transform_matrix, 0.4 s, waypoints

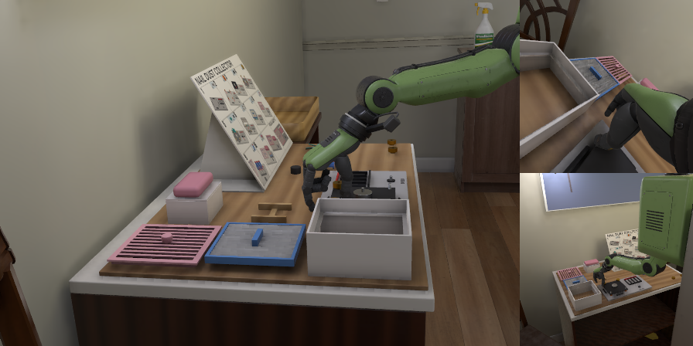R 583 -122 837, 0 0 -100, 100 8 0, 26, tips 16 18 125, 16 74 125, 6 43 74, -10 41 66. Base. Camera 783 938 1238, -7 -95 -30, -99 9 -6
matrix: -0.077 0.997 0.003 0.583 0.997 0.077 -0.001 -0.122 -0.001 0.003 -1.000 0.837; gripper: 0.026; thumb: 0.016 0.018 0.125; index: 0.016 0.074 0.125; middle: 0.006 0.043 0.074; ring: -0.010 0.041 0.066
base: 0.000 0.000 0.000

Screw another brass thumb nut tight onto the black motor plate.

matrix: -0.030 1.000 0.002 0.563 1.000 0.030 -0.002 -0.145 -0.002 0.002 -1.000 0.836; gripper: 0.024; thumb: 0.016 0.020 0.125; ring: -0.010 0.041 0.065
